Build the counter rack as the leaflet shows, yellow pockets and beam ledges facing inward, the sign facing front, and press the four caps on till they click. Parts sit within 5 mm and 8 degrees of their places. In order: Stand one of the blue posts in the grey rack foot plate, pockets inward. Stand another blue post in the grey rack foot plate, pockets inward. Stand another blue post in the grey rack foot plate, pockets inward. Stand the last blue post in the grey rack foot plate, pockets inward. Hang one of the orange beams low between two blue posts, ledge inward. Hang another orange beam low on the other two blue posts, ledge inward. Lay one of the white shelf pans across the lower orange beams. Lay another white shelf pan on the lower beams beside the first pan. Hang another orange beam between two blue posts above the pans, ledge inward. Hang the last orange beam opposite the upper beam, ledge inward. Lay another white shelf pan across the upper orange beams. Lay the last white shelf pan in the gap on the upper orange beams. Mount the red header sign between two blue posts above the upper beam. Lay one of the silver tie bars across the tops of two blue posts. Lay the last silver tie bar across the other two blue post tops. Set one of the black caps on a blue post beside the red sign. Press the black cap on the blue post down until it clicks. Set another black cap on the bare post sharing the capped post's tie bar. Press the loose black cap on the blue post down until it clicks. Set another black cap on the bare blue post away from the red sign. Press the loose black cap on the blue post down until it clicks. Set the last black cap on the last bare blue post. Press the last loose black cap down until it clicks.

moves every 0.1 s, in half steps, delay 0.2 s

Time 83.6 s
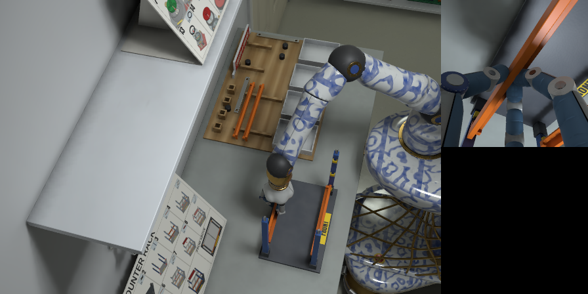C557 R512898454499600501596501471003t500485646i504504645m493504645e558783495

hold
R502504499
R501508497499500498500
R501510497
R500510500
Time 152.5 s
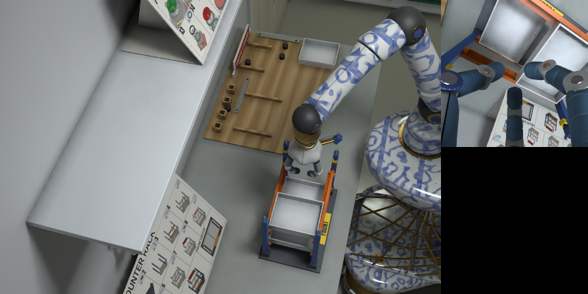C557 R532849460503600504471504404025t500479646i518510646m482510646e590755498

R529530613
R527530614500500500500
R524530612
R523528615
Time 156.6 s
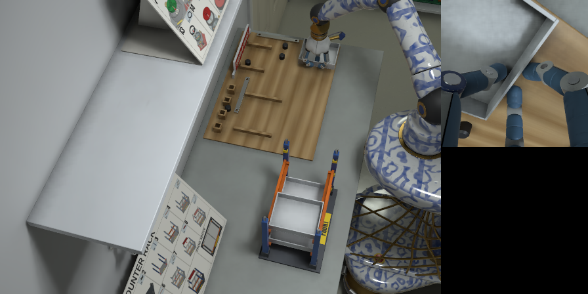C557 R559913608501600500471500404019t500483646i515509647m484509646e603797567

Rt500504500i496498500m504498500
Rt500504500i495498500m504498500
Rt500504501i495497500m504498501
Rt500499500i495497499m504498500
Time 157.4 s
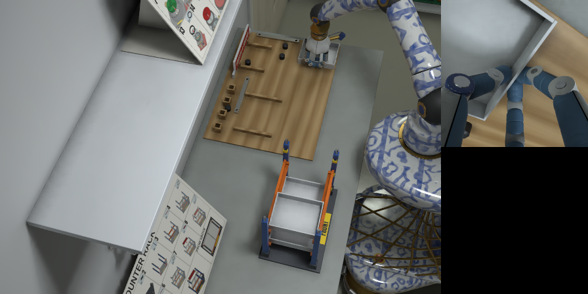C557 R559913608501600500471500404004t500487647i507505647m492505647e603797566

Rt500522486i475484478m524486479
R500496500t500521487i476485479m523486480
R500480500i476485480m523486481
R499462498
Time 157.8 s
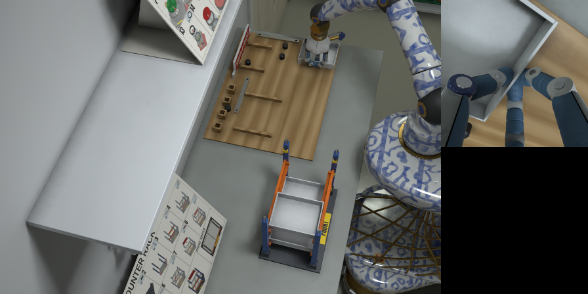C557 R559913609501600500471500404000t500491646i505504646m494504645e603797567

R499448496500504500500t500521487
R497442491498510501500
R491430474498528501500
R485420452500546500500
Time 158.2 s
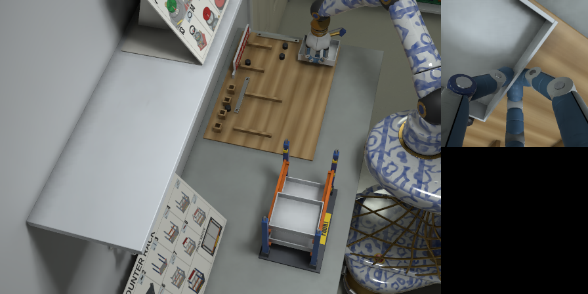C557 R559906608501600500470500405000t500491646i505504646m494504645e604792565

R480418431500556500500
R478422419498562501500
R475428409496564499500
R473434404496564499500
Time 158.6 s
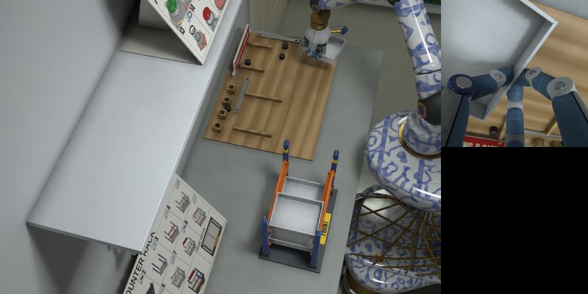C557 R556890599500600500443500418000t500491646i505504646m494504645e604778555

R470438402497564499500
R470440400497564499500
R468442401497564499500
R468442401496564499500
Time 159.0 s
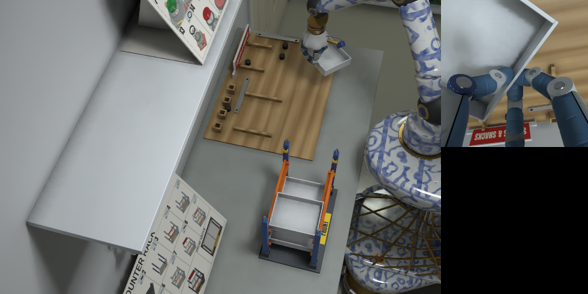C557 R550875579500600499411499453000t500491646i505504646m494504645e602764538

R465442400496564499500
R463444401497566499500
R461446401497566499500
R461446401496566499500
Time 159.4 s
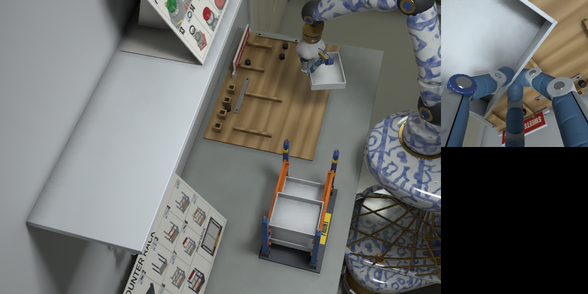C557 R544864560499600498400499494000t500491646i505504646m495504645e602756522

R465448400496568499500
R466450397496568499500
R468454395495566498500
R471460393495566498500
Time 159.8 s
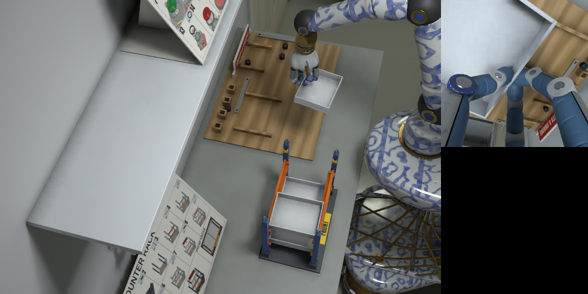C557 R536853539499600498409500542000t500491646i505504646m495504645e604752510

R478470389497564499500
R483476385497562499500
R490482385495562498500
R496492385495562498500
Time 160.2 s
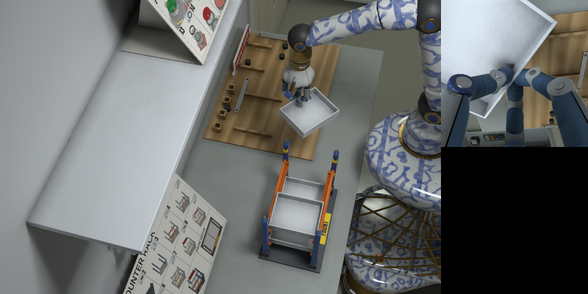C557 R529843512499600497446502584000t500491646i505504646m495504645e605750502

R505508386495562498500
R514522389496562499500
R523540407497560499500
R529554431497554497500
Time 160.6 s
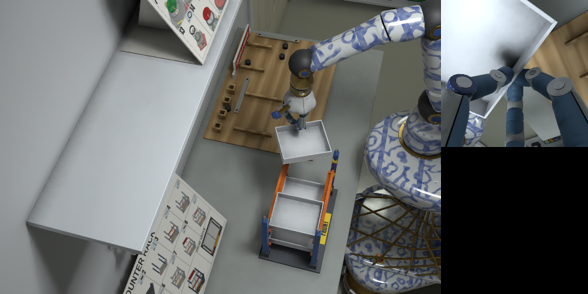C557 R529841487499600496489504599000t500491646i505504646m495504645e605750496

R522558461496536499500
R514556487498516501500
R509556501498506501500
R504554505e470510512
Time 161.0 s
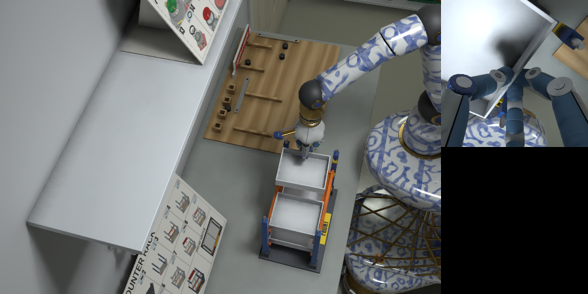C557 R533851472498600495524505597000t500491646i505504646m495504645e604750493

R502550506e470510512
R500542506
R501522504
hold
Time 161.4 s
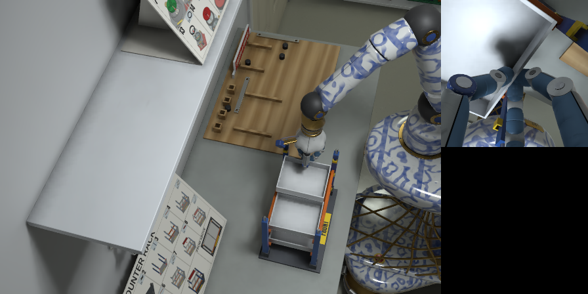C557 R535864472498600495529506596000t500491646i505504646m495504645e598752494

R501498502500500500500
hold
hold
R501500504
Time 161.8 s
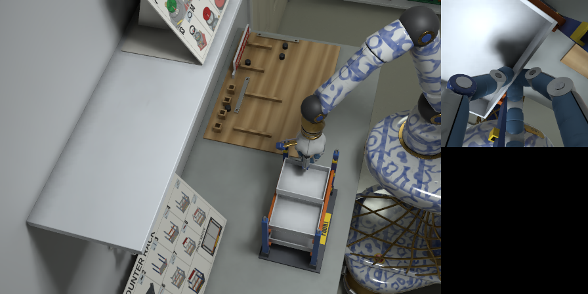C557 R535867473498600495529506596000t500491646i505504646m495504645e597752495

R503500509
R504500511
R504500511
R503500509501502502500
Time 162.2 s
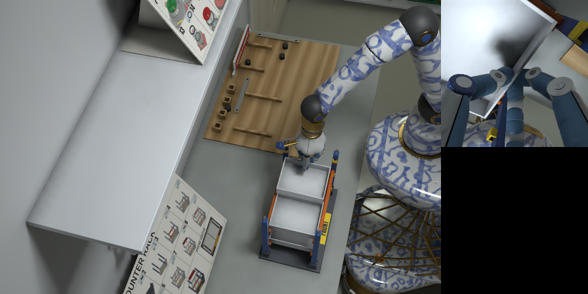C557 R535867473498600495529506596000t500491646i505504646m495504645e597752495

R505502509
R505506507
R501508504
R498510501
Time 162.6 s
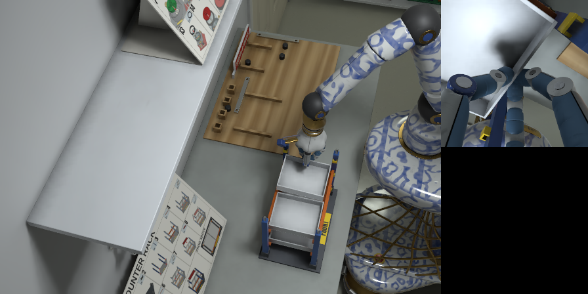C557 R536868476497600495529506595000t500491646i505504646m495504645e598752495

R500510500
R500510500
R500510500
R502510499
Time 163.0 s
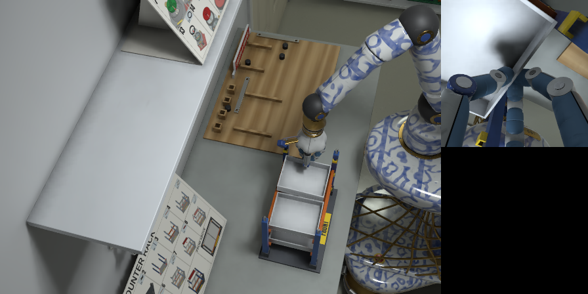C557 R536869476497600495529506595000t500491646i505504646m495504645e597752495

R503508497
R505508496499500498500
R503508497
R499508496499500496500
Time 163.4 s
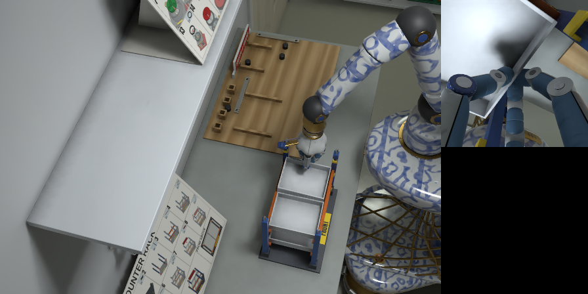C557 R537872476497600495529506595000t500491646i505504646m495504645e595753495

R497508497496500495500
R497510499496500495500
R499510503499500496500
R501510502
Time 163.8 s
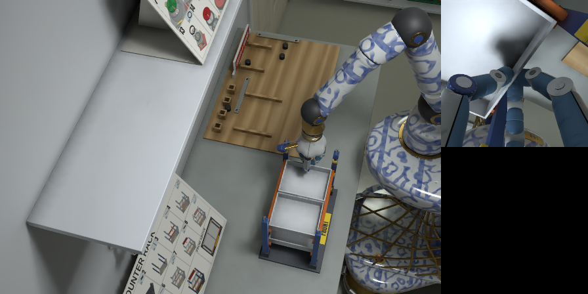C557 R537874475500600494529506595000t500491646i505504646m495504645e592754496

R500510500
R500498500
R500498500
hold
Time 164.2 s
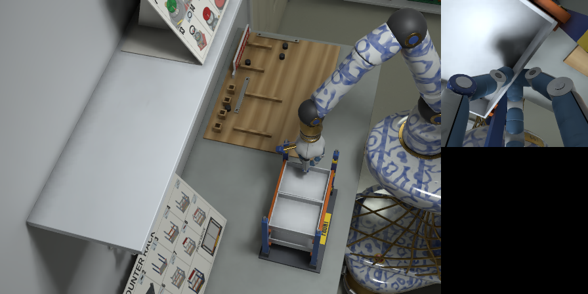C557 R537876475501600493530506595000t500491646i504504646m495504645e590755496

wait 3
Rt500519489i478486483m521487484
R500500500t500509495i490493493m510494493
Rt500499500i500500501m500500501
Ri501501500m499501500
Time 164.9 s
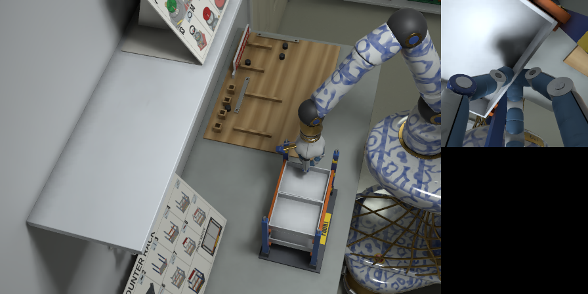C557 R537875475502600493530506595000t500491646i505504646m495504645e591755496

Rt500499500i501501500m499501500
Rt500499500i501501499m499501499
Rt500497499i503501499m497501499
Rt500492500i508503500m494503500
Rt500494500m494503501
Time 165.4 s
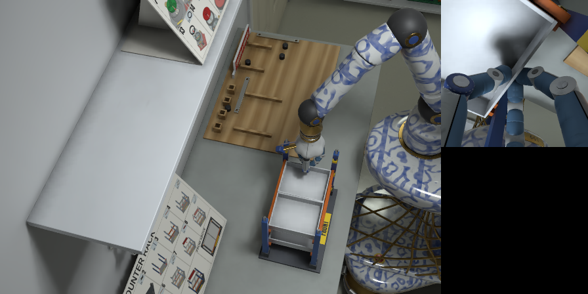C557 R537876475502600493530506595005t500488647i507506646m492506646e591755496

Rt500497500i506502501m495502501
hold
R500484500
R500464500
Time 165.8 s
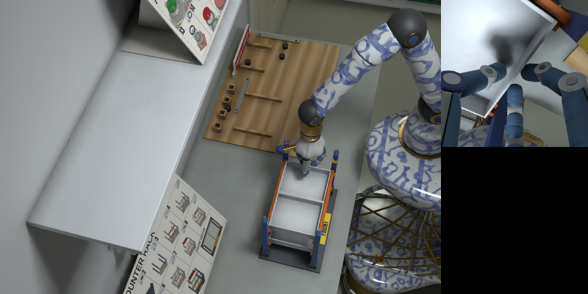C557 R537876475502600493530506595018t500482646i514509647m486509646e591755496

R503444501m499500500
R500430500
R500432500
R500444500
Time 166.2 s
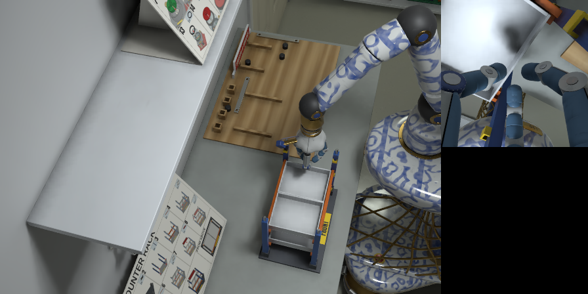C557 R537867475501600493530506595019t500482646i515509647m485509646e596753496

R500464500
R500486500
hold
hold
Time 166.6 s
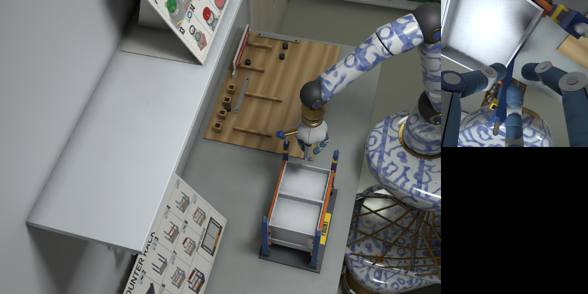C557 R537856475501600493530506595020t500482646i515509647m484509646e603750495

hold
B500497500
B499489500
B498478500
B498468500
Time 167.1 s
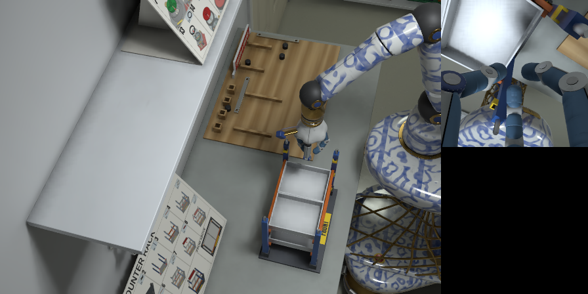C557 R537856475502600493530506595020t500482646i515509647m484509646e603750495

B497460500
B497454500
B496450499
B496448499
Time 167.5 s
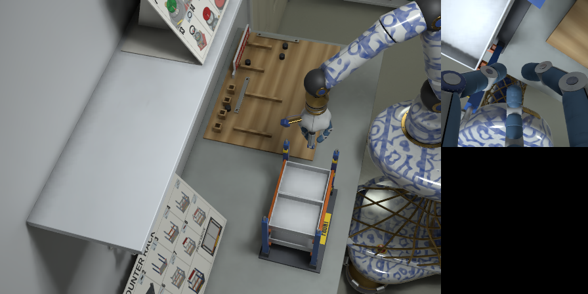C557 R541856487502600493530506595020t500482646i515509647m484509646e608750507

B496448500
B497450500
B497454500
B497460500
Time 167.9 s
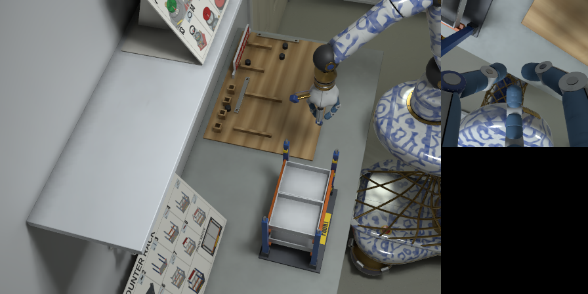C557 R549856508502600493530506595020t500482646i515509647m484509646e616750528

B497468500
B498477500
B499487500
hold
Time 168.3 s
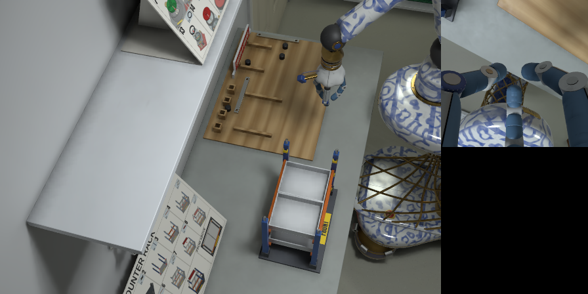C557 R556856525501600493530506595020t500482646i515509647m484509646e622750544

hold
hold
hold
hold
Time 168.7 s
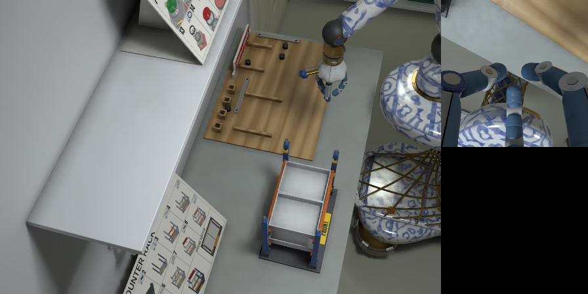C557 R557856528502600493530506595020t500482646i515509647m484509646e623750547

hold
R488504519501492502500t500498500i503502500m498502500
R474508541502482506500t500496500i504502500m497502500
R458512563503472508500m497502500
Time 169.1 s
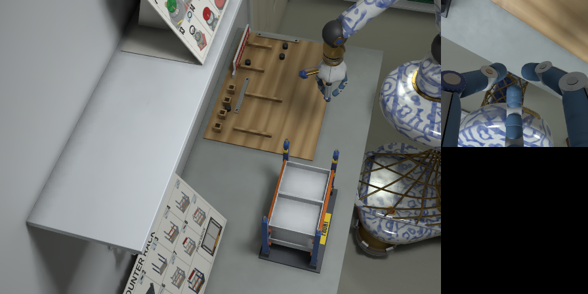C557 R557856528502600493530506595020t500482646i515509647m484509646e623750547

R448514582505464509500i502501500
R441518592506460511500
R440518595506460513500
R440518595508460512500
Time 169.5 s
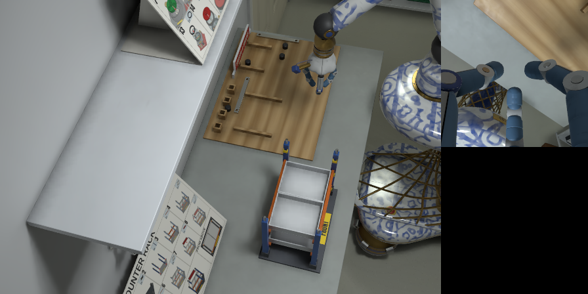C557 R550858538498600494514506599027t500478646i518510647m482511646e618752551

R438518596510460511500
R438518596510460511500
R441518597510458511500
R441516597510458511500
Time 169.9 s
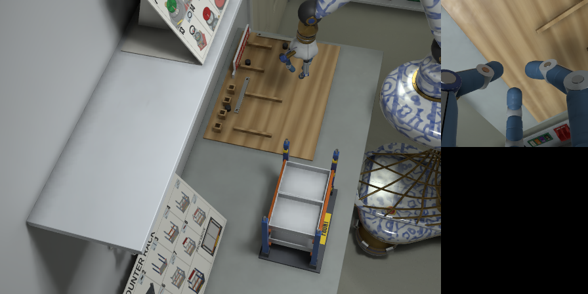C557 R535863561491600498479500598028t500478646i519511647m481511646e610757560

R438516596512460511500
R438520596514460510500e467546558
R439520593513460508500
R440520595513460508500
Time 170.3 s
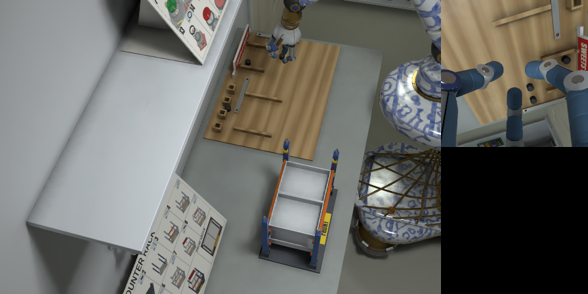C557 R522867582484599501451491586028t500478646i519511647m481511646e602765571

R439522593514460510500
R439526591514462510500
R439530591516462509500
R437538587518460509500
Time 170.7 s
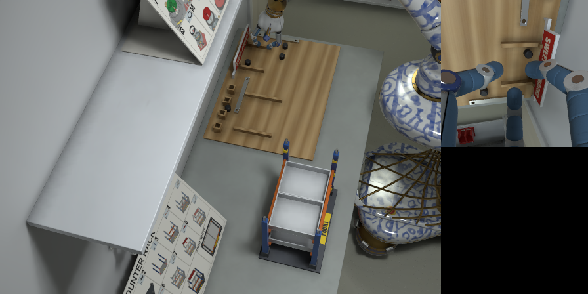C557 R508872603478597504428481566028t500478646i519511647m481511646e595777583

R439546580518460509500
R447556561515466507500
R457562540512476504500
R469556519508486504500
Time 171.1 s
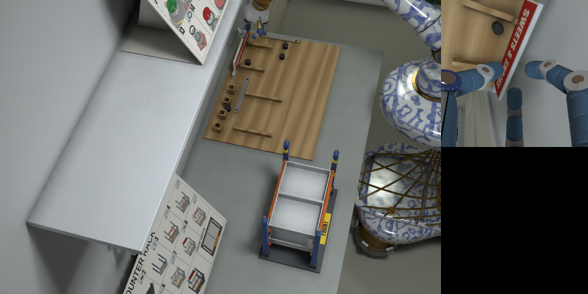C557 R495880622471595507413471540028t500478646i519511647m481511646e587795592

R479544507
R490524501
hold
hold
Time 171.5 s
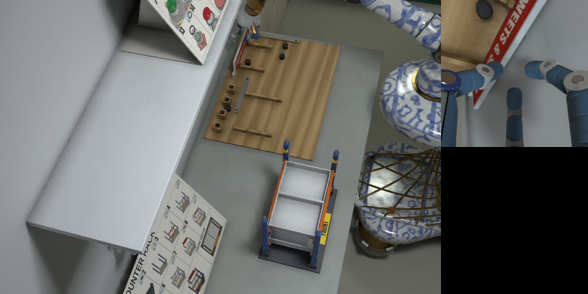C557 R488892628468594509409467527028t500478646i519511647m481511646e581811594

hold
R501512502501502502500
R502524506
R504528505
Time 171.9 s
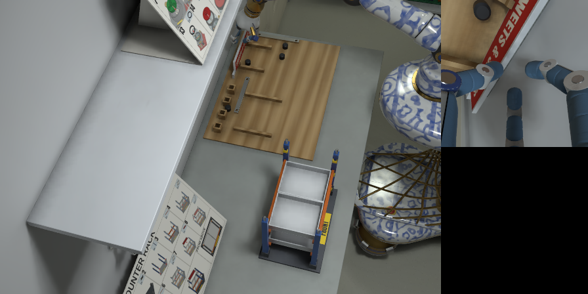C557 R488893628468594509410467527028t500478646i519511647m481511646e581811594

R503526501
R500526500
R500524500t500502500i497499500m502499500
R500516500t500504500i495497500m504498500
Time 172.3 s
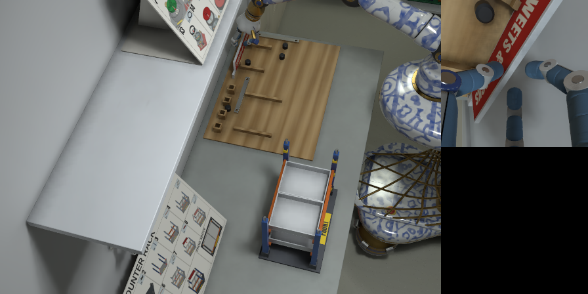C557 R488897629467594509410466528028t500478646i519511647m481511646e581814594

R500506500t500504500
Rt500504500i495497500m504498500
Rt500504500i495497500m504497500
Rt500504500i495497500m504497500
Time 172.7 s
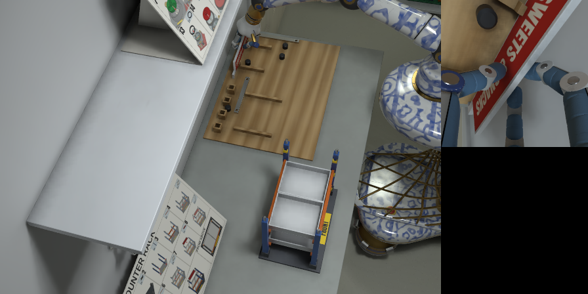C557 R488902629467594509410466528021t500481646i515509647m484509647e580816594

Rt500500501i495497499m504497500
Rt500499500i494496499m505497500
Ri494496499m505497499
Rm505497499
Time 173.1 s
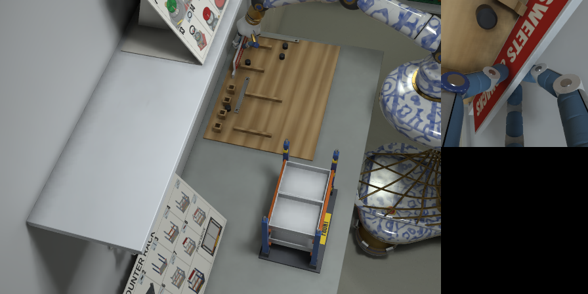C557 R488902629467594510410466528013t500484647i511507647m488507647e580816594

Ri495497499m505497499
Rm505497500
Rt500504499i495497497m504498498
Rt500510496i488493492m511494493
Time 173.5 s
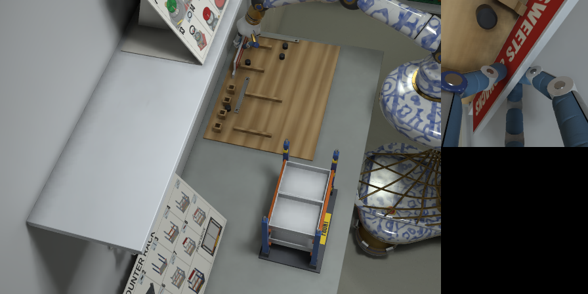C557 R488902629467594509410466528008t500482647i507504648m492505647e580816594

Rt500515493i482489486m517490487
R500496500t500516492i481488485m518489486
R500482500t500516492i480488486m518489487
R500464500m518490487
R500452500
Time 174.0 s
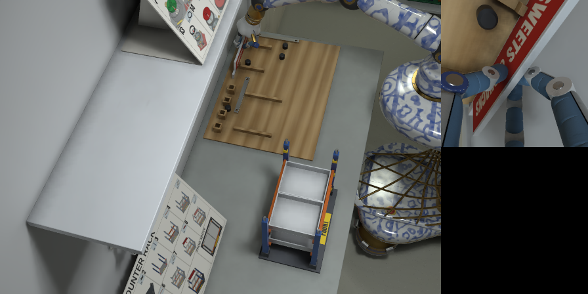C557 R488902628467594509410466528003t500484646i505503646m494503646e580816594

R500448500i481489486
R500450500
R500456500
R502474499
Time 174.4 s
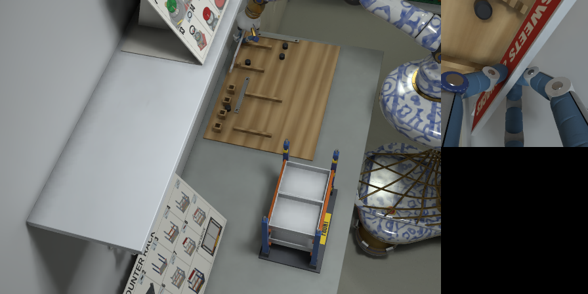C557 R488893629467594510410466528003t500484647i505503646m494503646e581811594

hold
hold
hold
B500503500
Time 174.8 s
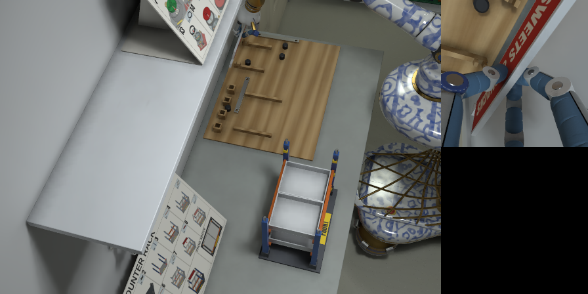C557 R488887629467594510410466528003t500484647i505503646m494503646e582807593

B500511500
B499523500
R499498496 B499535500
B498543500
B498547500
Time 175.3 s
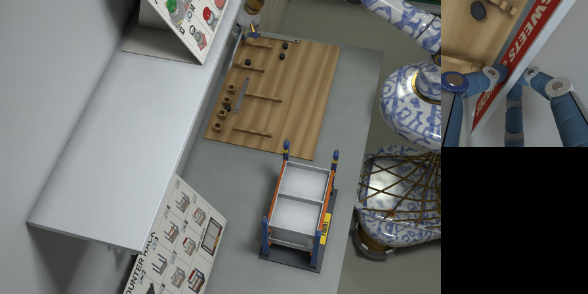C557 R487887624467594509410466528003t500484647i505503646m494503646e581808589

B498548500
B499545500
B499539500
B499530500
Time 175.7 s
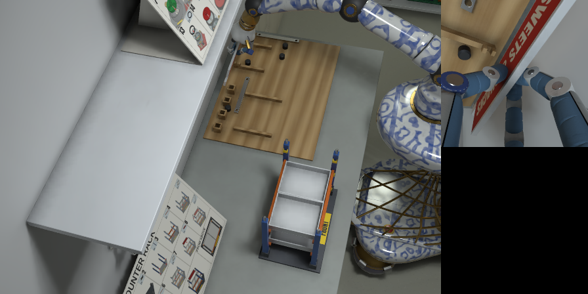C557 R482887607467594509410466528003t500484647i505503646m494503646e576808570

B499519500
B500508500
hold
hold
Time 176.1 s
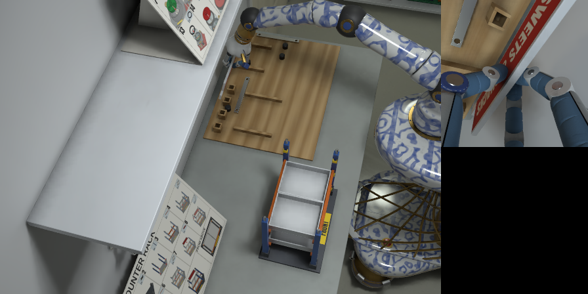C557 R478887591467594510410466528003t500484647i505503646m494503646e572808556

hold
hold
hold
R501498497
